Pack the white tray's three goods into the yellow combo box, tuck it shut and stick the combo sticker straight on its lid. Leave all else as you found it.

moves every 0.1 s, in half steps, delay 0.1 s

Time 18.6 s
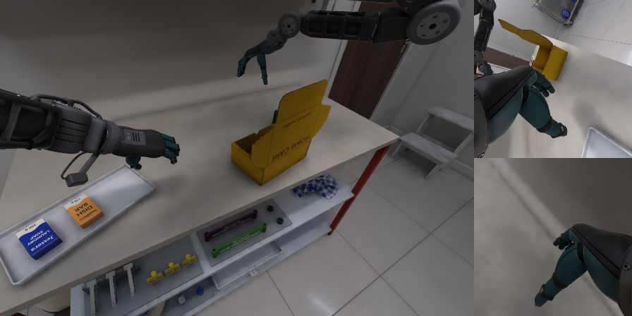C541 R518577452496600497416498555096t515488623i521606624m504606625r487607622e624517408 L449594345488588545407505465070t515496625i521411626m504410626r488410622e442491255

L409524453500462500500
L409524453499460502500
L408522452501460503500
L407522453501460503500
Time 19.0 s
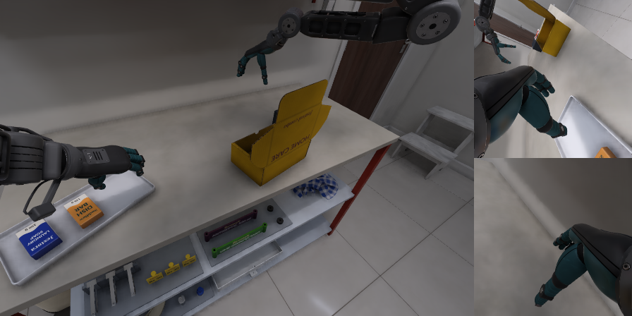C541 R518577452496600497416498555096t515488623i521606624m504606625r487607622e623517408 L430599335476588540420505440070t515496625i521411626m504410626r488410622e446490251

L412522456500462500500
L419520461500464500500e501506503
L437516469500472500500e497504505
L455510478499482502500
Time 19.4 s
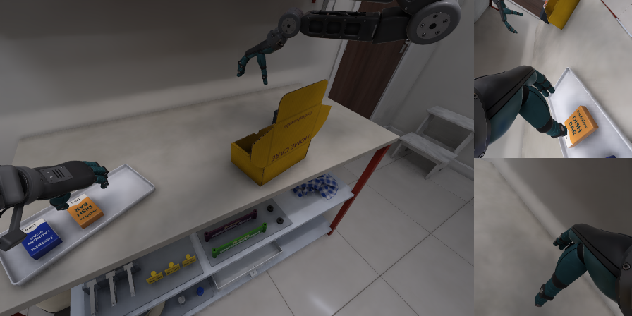C541 R518577452496600497416498555096t515488623i521606624m504606625r487607622e623517408 L414602327467588534436505423070t515496625i521411626m504410626r488410622e447491251

L478506489499490502500
hold
hold
hold
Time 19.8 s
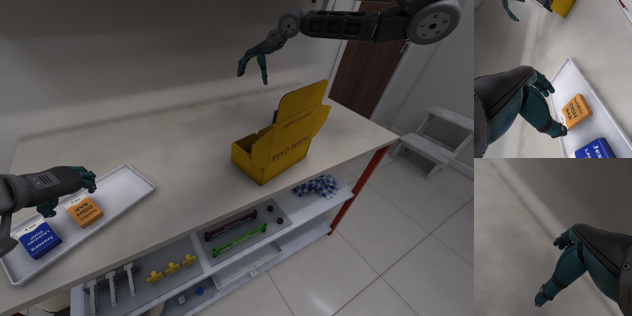C541 R518577452496600497416498555096t515488623i521606624m504606625r487607622e623517408 L408604324464588530443505418070t515496625i521411626m504410626r488410622e447492251

L497512505500502500500t500502500i500498500m500498500r500498500
L494528510500504500500
L490544517500506500500
L486554520500506500500
